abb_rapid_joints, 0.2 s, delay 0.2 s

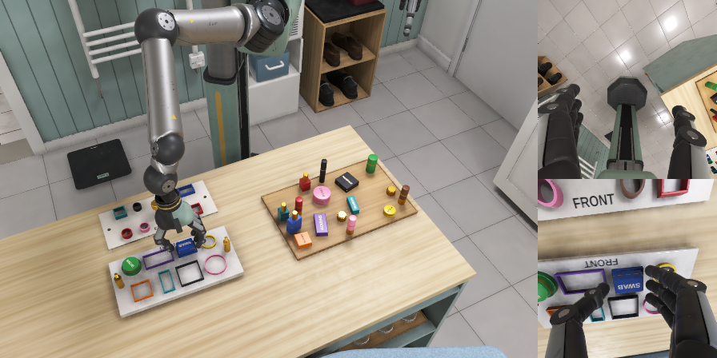R joints 53 134 -103 86 -42 29 17, -3 -777 58, 12 -4 -99, 80 59 7, 52, tips 0 -35 145, 23 33 146, 0 34 147, -23 34 146. L joints 143 10 -119 97 -67 50 -96, 484 28 315, 0 0 -100, 0 -100 0, 126, tips 0 76 145, 23 -74 147, 0 -74 147, -23 -74 147. Torso joints 724. Base. Camera 378 -1433 1122, -15 65 -75, 97 23 0
T_ROB_R: MoveAbsJ [52.6,133.8,-102.6,86.3,-42.1,29.5,17.0], vmax, fine, tool0;
T_ROB_R: g_MoveTo 52.0;
T_ROB_R: Set_thumb [0.0,-35.2,144.9];
T_ROB_R: Set_index [23.0,33.3,146.4];
T_ROB_R: Set_middle [0.0,34.5,147.1];
T_ROB_R: Set_ring [-23.0,33.8,146.5];
T_ROB_L: MoveAbsJ [143.0,10.0,-118.5,96.6,-66.8,49.7,-96.5], vmax, fine, tool0;
T_ROB_L: g_MoveTo 126.1;
T_ROB_L: Set_thumb [0.0,75.8,144.9];
T_ROB_L: Set_index [23.0,-74.1,146.5];
T_ROB_L: Set_middle [0.0,-74.1,146.5];
T_ROB_L: Set_ring [-23.0,-74.1,146.5];
Set_torso [723.8];
Set_base [0.0,0.0,0.0];

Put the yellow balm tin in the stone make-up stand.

T_ROB_R: MoveAbsJ [46.4,138.0,-91.1,92.5,-47.8,31.7,14.8], vmax, fine, tool0;
T_ROB_R: g_MoveTo 51.9;
T_ROB_R: Set_thumb [0.0,-35.6,144.9];
T_ROB_R: Set_middle [0.0,33.9,147.0];
T_ROB_R: Set_ring [-23.0,34.0,146.4];
T_ROB_L: MoveAbsJ [142.9,10.0,-118.6,96.5,-66.8,49.6,-96.5], vmax, fine, tool0;
